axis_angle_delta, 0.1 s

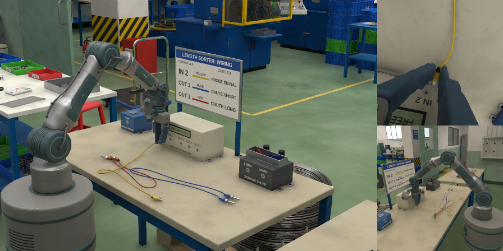R 616 -154 870, 1 0 -100, 39 92 1, 11. Base. Camera -1452 -1263 1735, 86 40 -32, 42 -91 1

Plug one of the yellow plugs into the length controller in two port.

position: 0.0 0.0 0.0; gripper: 0.0
base: 0.0 0.0 0.0
